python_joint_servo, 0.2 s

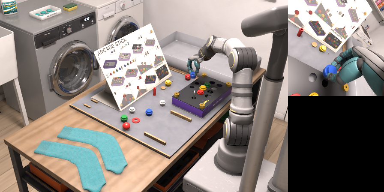R joints 55 15 10 96 24 37 -43, 443 -310 134, 0 0 -100, 95 -30 0, 19, tips 13 24 104, 18 55 105, 4 55 105. Torso joints 500. Base. Camera -305 1063 1023, 50 -66 -55, -79 -61 1
arm.servo_j([0.964, 0.269, 0.182, 1.684, 0.411, 0.654, -0.758])
arm.gripper.move(0.019)
arm.move_thumb(0.013, 0.024, 0.104)
arm.move_index(0.018, 0.055, 0.105)
arm.move_middle(0.004, 0.055, 0.105)
torso.move(0.500)
base.move(0.000, 0.000, 0.000)

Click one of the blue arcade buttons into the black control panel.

arm.servo_j([1.094, 0.330, 0.168, 1.614, 0.496, 0.731, -0.948])
arm.gripper.move(0.003)
arm.move_thumb(0.014, 0.032, 0.102)
arm.move_index(0.017, 0.048, 0.103)
arm.move_middle(0.004, 0.052, 0.104)
